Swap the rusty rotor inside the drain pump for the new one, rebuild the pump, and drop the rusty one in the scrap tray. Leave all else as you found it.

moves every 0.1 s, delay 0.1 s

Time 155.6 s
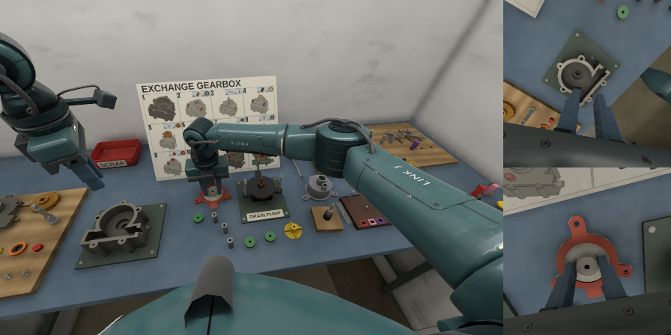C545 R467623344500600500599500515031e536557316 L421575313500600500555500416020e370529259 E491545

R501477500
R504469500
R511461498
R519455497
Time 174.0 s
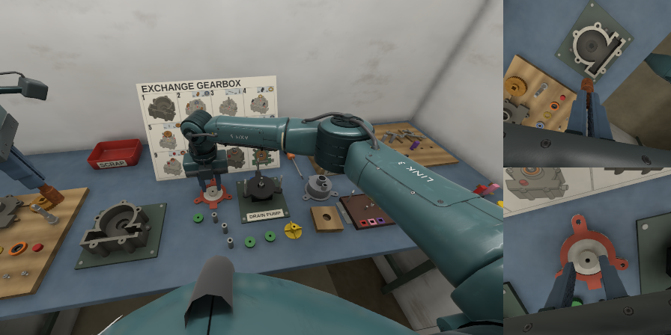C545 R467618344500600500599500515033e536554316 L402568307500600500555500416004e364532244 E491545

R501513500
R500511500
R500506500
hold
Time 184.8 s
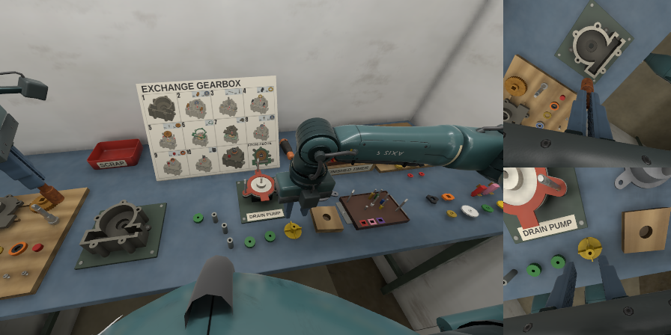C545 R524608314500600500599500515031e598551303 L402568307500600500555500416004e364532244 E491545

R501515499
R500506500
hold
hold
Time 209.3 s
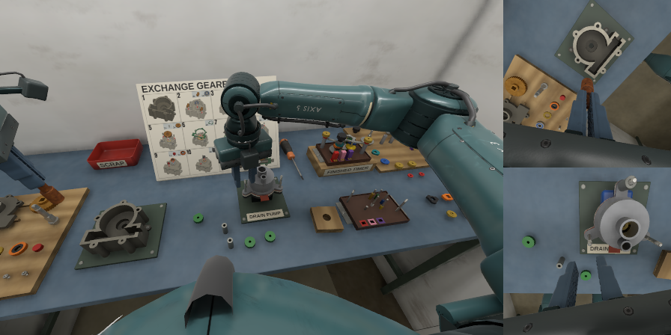C545 R492593326500600501592500539026e566543318 L402568307500600500555500416004e364532244 E491545

R485520455500487500500
R487530461500486500500
R490537470499486500500
R494535482499489500500
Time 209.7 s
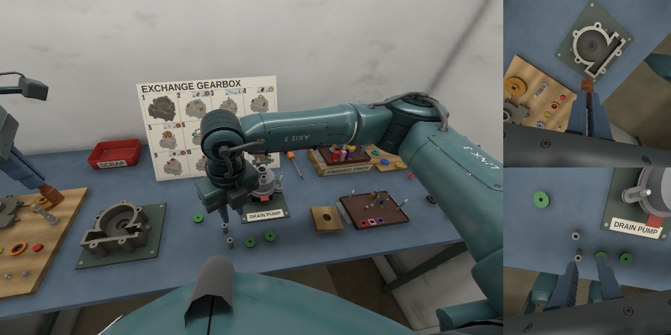C545 R485601308500600501583500556026e559547319 L402568307500600500555500416004e364532244 E491545

R497528492500492500500
R499516498
R500506500
hold
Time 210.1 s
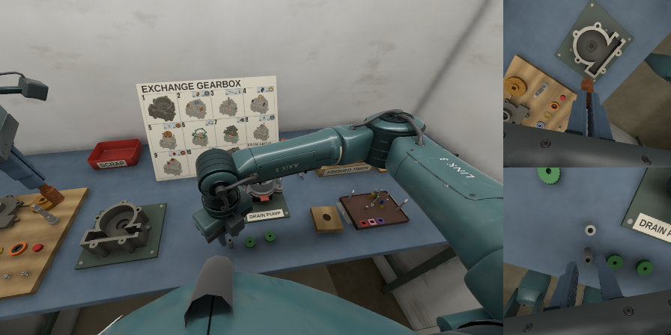C545 R483613303501600500575499566026e556554318 L402568307500600500555500416004e364532244 E491545

hold
R501507501
R501514501
R501518500
R500515500
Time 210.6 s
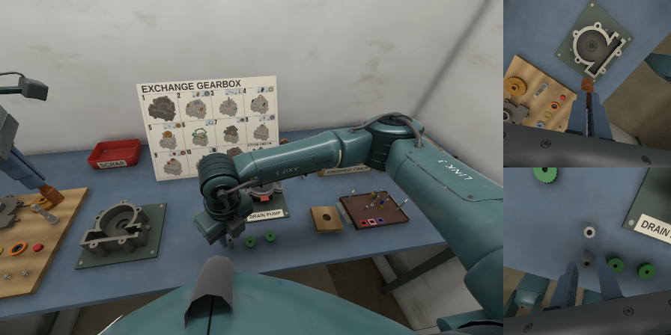C545 R483616303500600500576499566026e557555318 L402568307500600500555500416004e364532244 E491545

R500509500
hold
hold
hold
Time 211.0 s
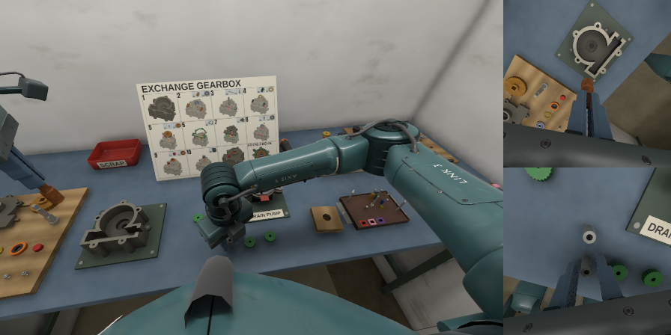C545 R483620303500600500576499566026e557557317 L402568307500600500555500416004e364532244 E491545

R500500500500500500474
R500500499
hold
hold
hold
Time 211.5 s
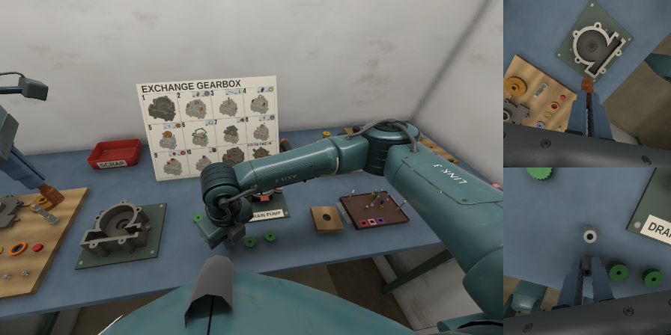C545 R483620303500600500576499566013e557557317 L402568307500600500555500416004e364532244 E491545

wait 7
R500497500
R500493500
R501485502500497501500e502488502
R503476504500494501500
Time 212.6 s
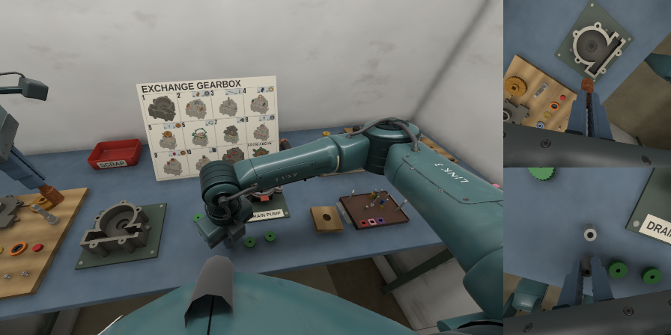C545 R483618303500600500575500566012e557557317 L402568307500600500555500416004e364532244 E491545

R509466510499491500500
R515461516499488500500
R521462523500486500500
R526468528500486500500
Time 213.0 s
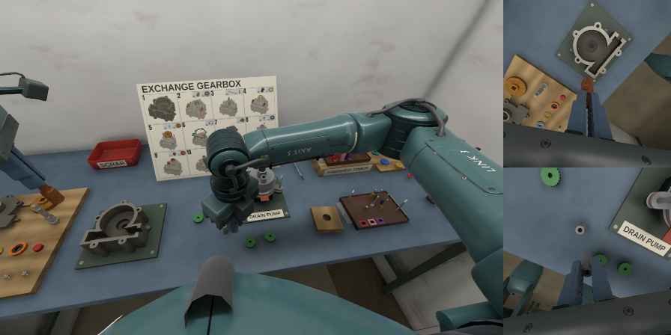C545 R488604308499600500565501576012e562549318 L402569307500600500555500416004e364532244 E491545

R529474531500487500500
R531478533500488500500
R532481535500488500500
R533484535500488500500
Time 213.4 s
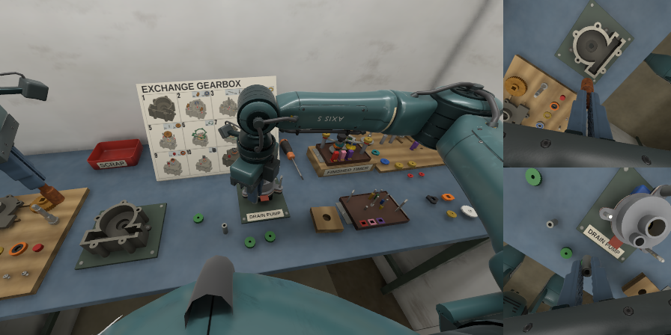C545 R500593321499600500550501587012e574542316 L402569307500600500555500416004e364532244 E491545

R533488536500488500500
R532492534500488500500
R525500527501489500500
R517507518501491500500
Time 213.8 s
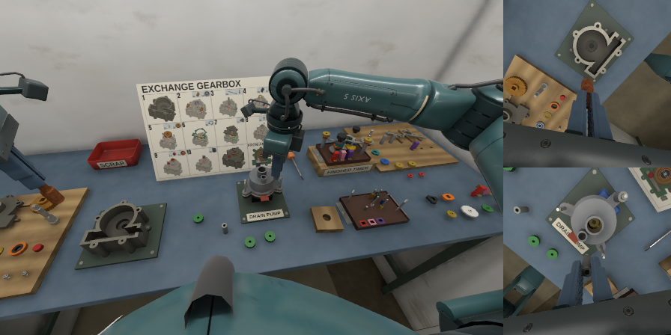C545 R514589335499600499534501594012e585540312 L402569307500600500555500416004e364532244 E491545

R508507508
R503503503
hold
hold
hold
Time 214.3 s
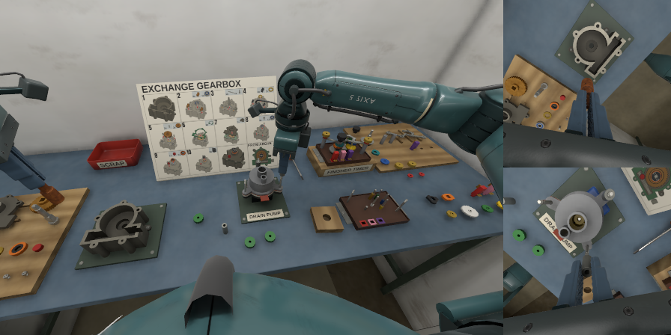C545 R517591338500600500529500596012e587541311 L402569307500600500555500416004e364532244 E491545

R499502500
R499504500
R499505500
R500505500
R500506500
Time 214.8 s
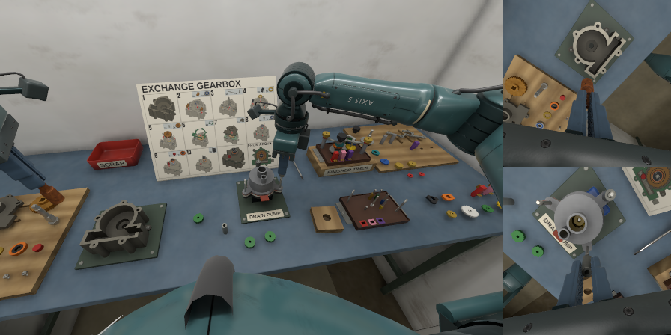C545 R517592338500600500529500596012e587541311 L402569307500600500555500416004e364532244 E491545

R500506500
R500506500
R500506500
R500506500
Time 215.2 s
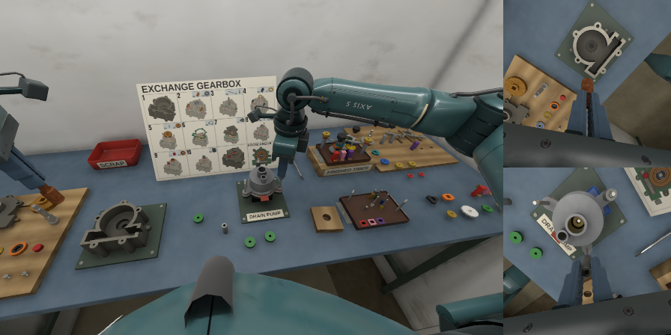C545 R517594338500600500529500596012e587543311 L402569307500600500555500416004e364532244 E491545

R500505500
R500503500
hold
hold
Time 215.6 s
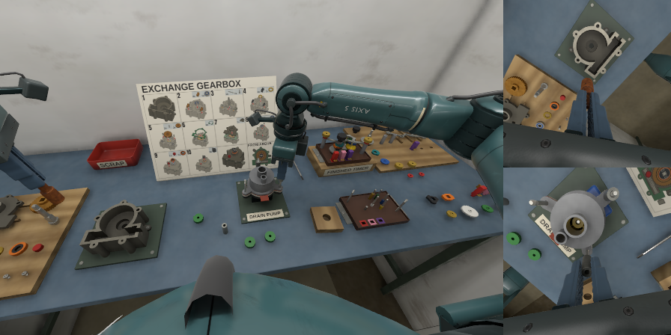C545 R517597338500600500529500596012e587544311 L402569307500600500555500416004e364532244 E491545

R500506500
R500513500
R500516500
R500514500
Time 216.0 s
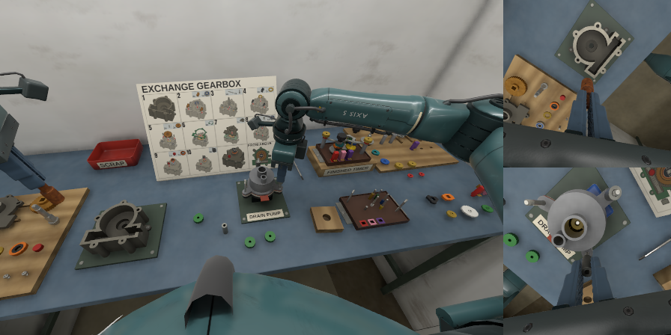C545 R517600338500600500529500596012e587545311 L402569307500600500555500416004e364532244 E491545

R501511500
R501508500
R500505500
R500502500
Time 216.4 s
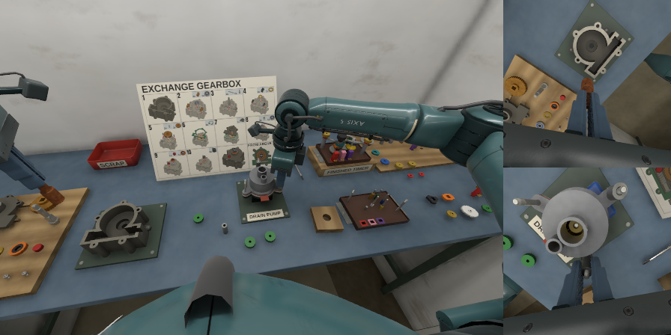C545 R517604339500600500529500596012e587547311 L402568307500600500555500416004e364532244 E491545

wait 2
R500501500500500500514
R500499500
R500494500
R500487500
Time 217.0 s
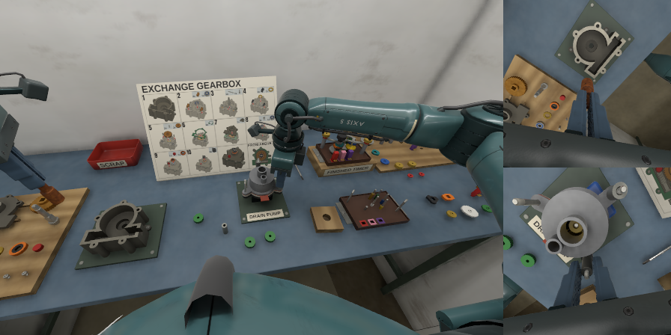C545 R517604338500600500529500596022e587547311 L402569307500600500555500416004e364532244 E491545

R500482500
R499480499500499500500
R490479494500496500500
R480481486500493500500
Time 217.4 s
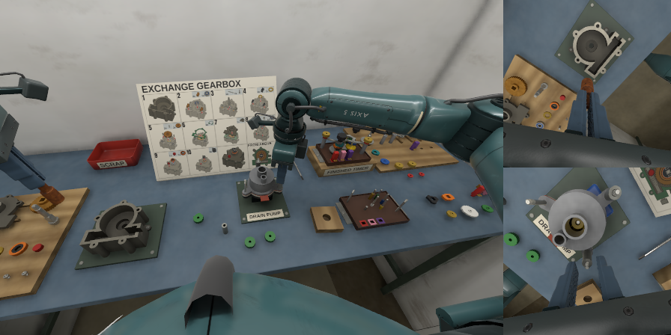C545 R517597338500600500529500596026e587544311 L402568307500600500555500416004e364532244 E491545

R468489478500491499500e476491511
R459497473500490500500
R455503469499490500500
R455505469500490500500
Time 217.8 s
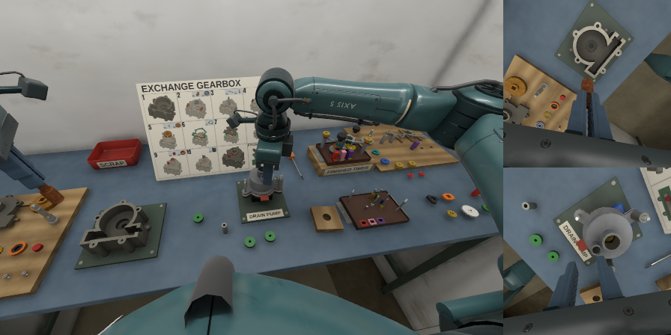C545 R505592330500600500517500599026e578541315 L402568307500600500555500416004e364532244 E491545

R457512470500489500500
R459519472500488500500
R466531477500487500500
R475539483500487501500
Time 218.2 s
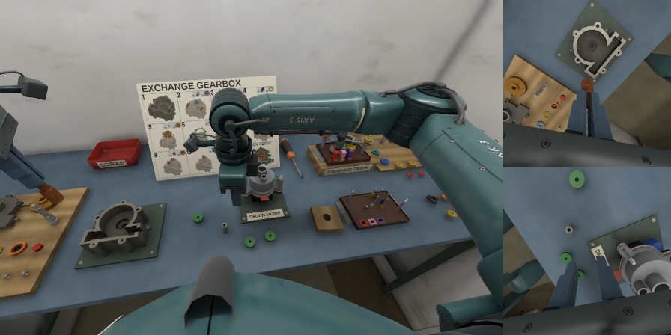C545 R486597318501600500501500600026e562543319 L402568307500600500555500416004e364532244 E491545

R486538490500490501500
R494530495500494501500
R498517499500497500500
hold
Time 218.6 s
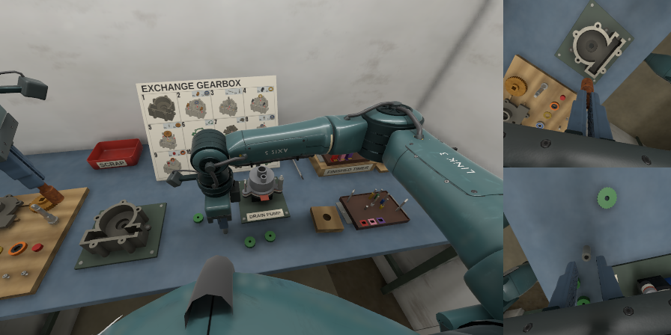C545 R479611313500600500487500599026e554551319 L402568307500600500555500416004e364532244 E491545

hold
hold
hold
R500507500
R500515500
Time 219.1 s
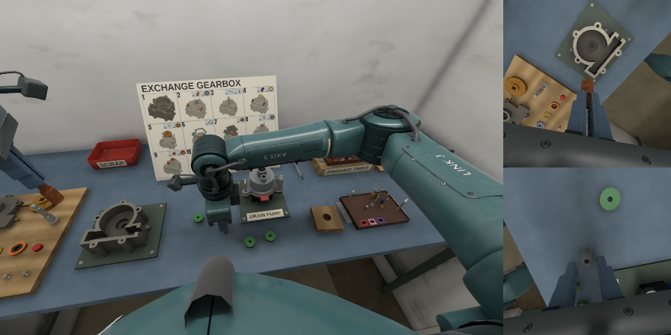C545 R479613313500600500486500599026e554552319 L402568307500600500555500416004e364532244 E491545

R501518499
R500515500
R500508500
hold
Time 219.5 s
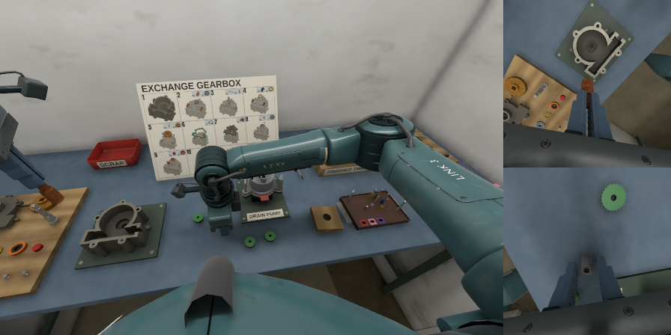C545 R479620313501600500486500599026e553555318 L402568307500600500555500416004e364532244 E491545

hold
R500500500
R500500500500500501474
hold
R501500500
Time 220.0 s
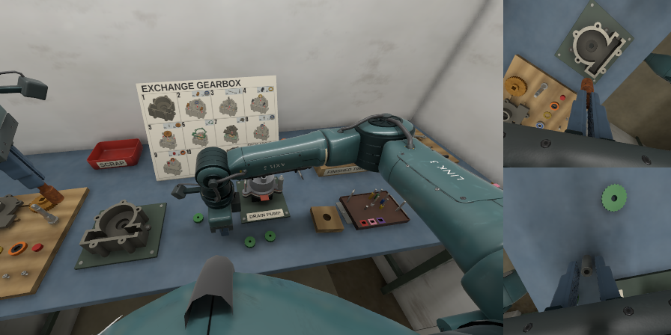C545 R479620313500600500486500599018e554555318 L402568307500600500555500416004e364532244 E491545

hold
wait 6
R500498499
R500494500500499500500
R500484501500497500500
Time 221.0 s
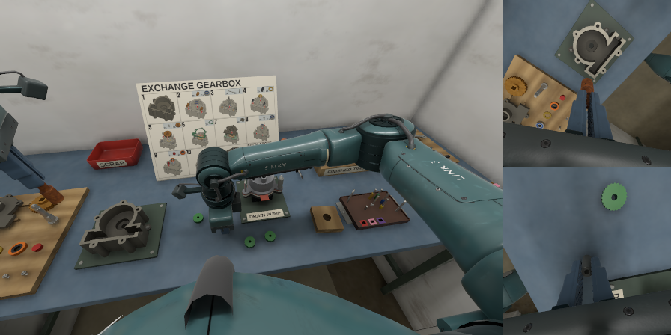C545 R479620313500600500486500599013e554555318 L402568307500600500555500416004e364532244 E491545

R501474503500494500500
R505462508500489500500
R509455514500486500500
R513456521500485500500
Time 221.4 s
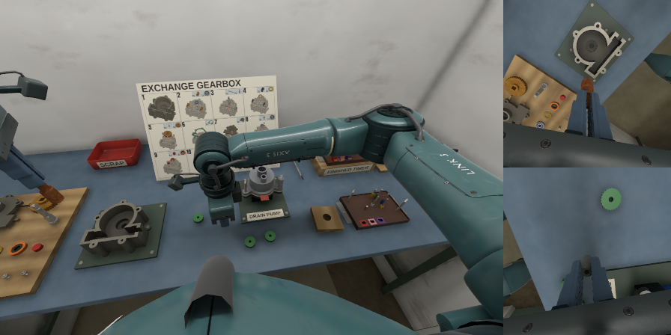C545 R480609314499600500477500597013e555550319 L402568307500600500555500416004e364532244 E491545

R517461528499485500500
R521467534499486500500
R522474537500487500500
R519488530501488500500
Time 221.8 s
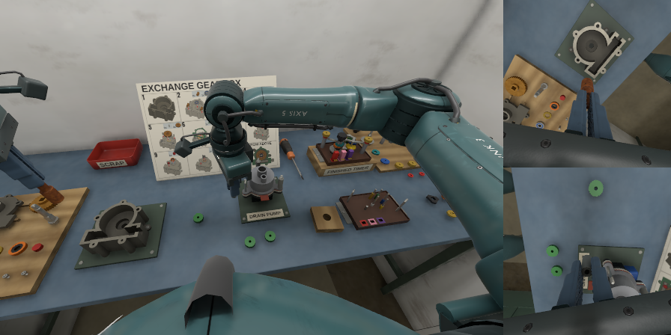C545 R487593325499600499457500590013e562541319 L402568307500600500555500416004e364532244 E491545

R513500521500490500500
R507504511500494499500
hold
hold
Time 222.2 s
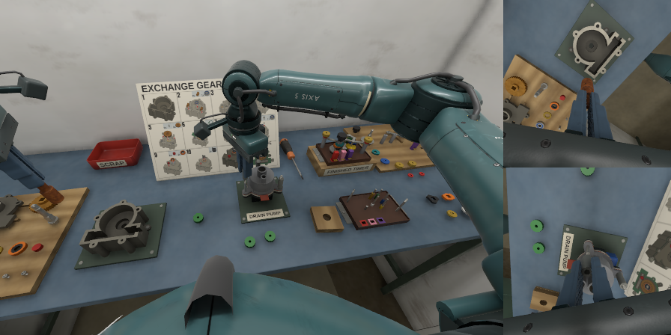C545 R493590335500600499445500583013e566540318 L402568307500600500555500416004e364532244 E491545

hold
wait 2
R499502500
R498504500
R499506500
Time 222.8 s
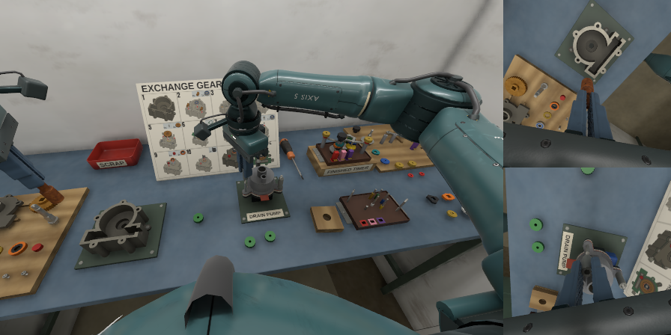C545 R493590335500600500445500583013e566540318 L402568307500600500555500416004e364532244 E491545

R500506500
R500506500
R500506500
R500506500
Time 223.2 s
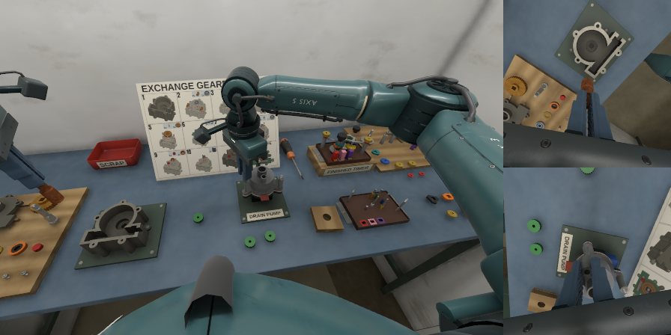C545 R493593335500600500445500583013e566541318 L402568307500600500555500416004e364532244 E491545

R500505500
R500505500
R500505499
R500504499
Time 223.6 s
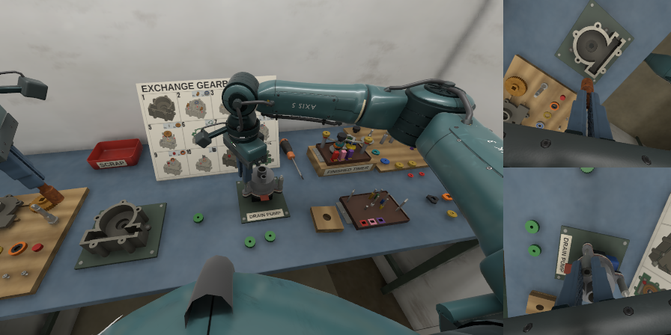C545 R492595335500600500445500583013e566542318 L402568307500600500555500416004e364532244 E491545

hold
hold
R500500500
R500501500
R500507500
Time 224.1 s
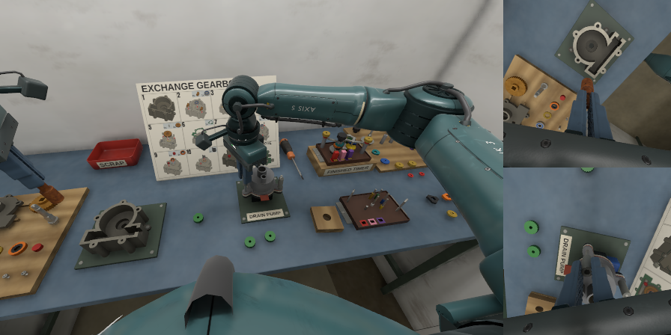C545 R492596335500600500445500583013e566543318 L402568307500600500555500416004e364532244 E491545

R500513500
R500515500
R500513500500500501500
R500511500
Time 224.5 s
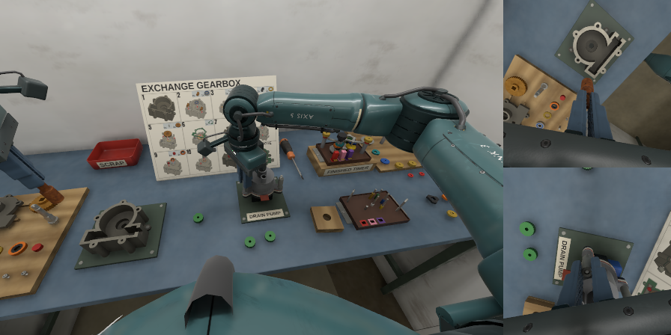C545 R492601335500600500445500583013e566545318 L402568307500600500555500416004e364532244 E491545

R500508500
R500504500
hold
hold
R500501500500500500525
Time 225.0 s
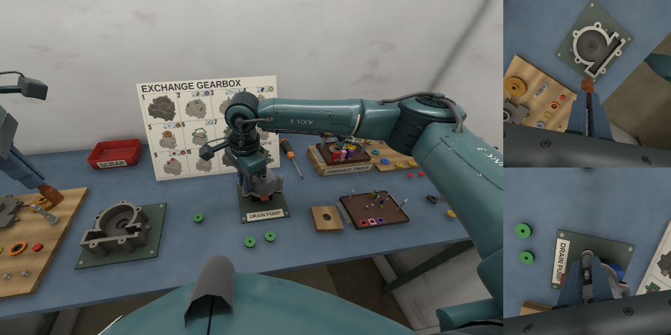C545 R492604335500600500445500583013e566546318 L402568307500600500555500416004e364532244 E491545

R500500500
R500494500
R500487500
R500481500
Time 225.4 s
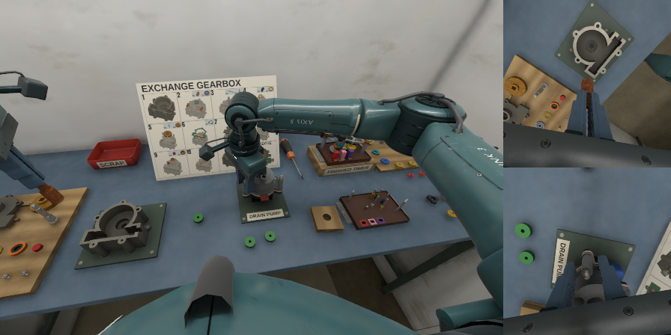C545 R492603335500600500445500583035e566546318 L402568307500600500555500416004e364532244 E491545

R500480498500498500500
R501484489500491500500
R503491477500482500500
R504503465500477500500
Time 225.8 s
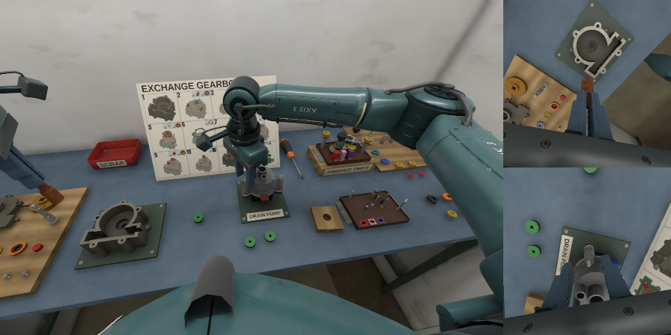C545 R493596333499600500440500580038e567543318 L402568307500600500555500416004e364532244 E491545

R505513457500475500500e508504498
R505523455500473500500e506508498
R504529459500472500500
R503537466499472500500
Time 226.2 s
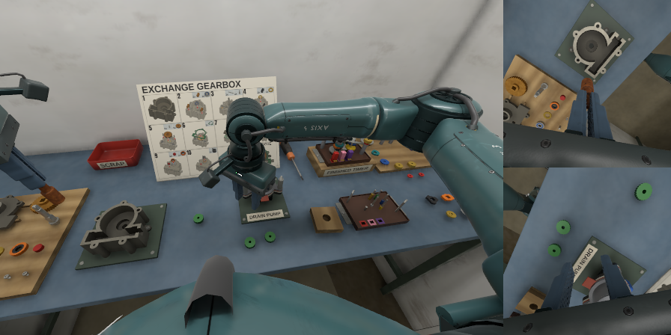C545 R494601317500600501416499555038e570545317 L402569307500600500555500416004e364532244 E491545

R502540474499473500500
R502536484499478500500
R501527493500484500500
R501515498500492500500
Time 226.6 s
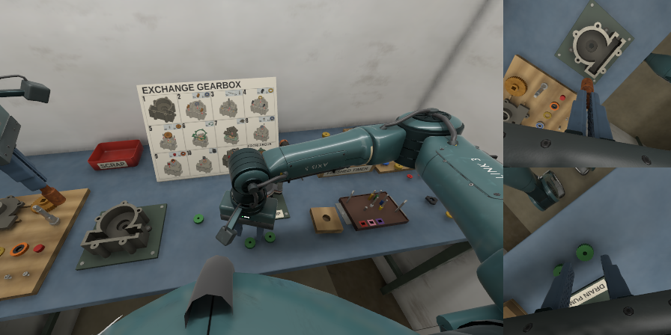C545 R495616306500600500402500520038e569553316 L402569307500600500555500416004e364532244 E491545

hold
R500500500500500500500
hold
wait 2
R500506500
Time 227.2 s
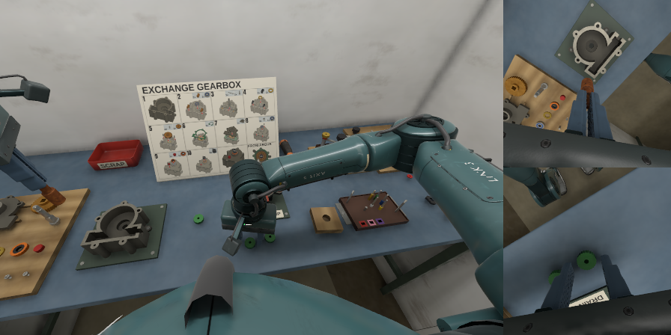C545 R495620305500600500401500512038e569555316 L402569307500600500555500416004e364532244 E491545

R501511500
R501513500
R500511500
R500507500
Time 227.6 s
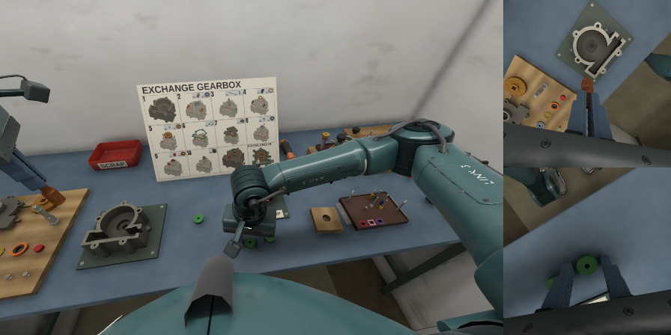C545 R495624305500600500401500513038e569557316 L402569307500600500555500416004e364532244 E491545

hold
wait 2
R500500500500500500462
hold
hold
